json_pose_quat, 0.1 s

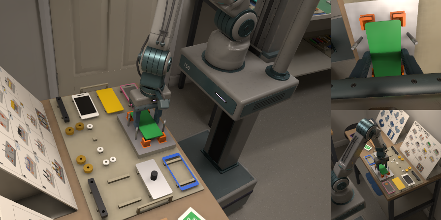R 454 112 58, 0 -1 -100, 99 -11 1, 57. Base. Camera 879 689 746, -49 -57 -66, -83 54 14
{"arm": {"position": [0.454, 0.112, 0.058], "rotation": [0.004, 0.745, 0.667, -0.001], "gripper": 0.057}, "base": [0.000, 0.000, 0.000]}

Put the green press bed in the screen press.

{"arm": {"position": [0.454, 0.112, 0.049], "gripper": 0.054}}
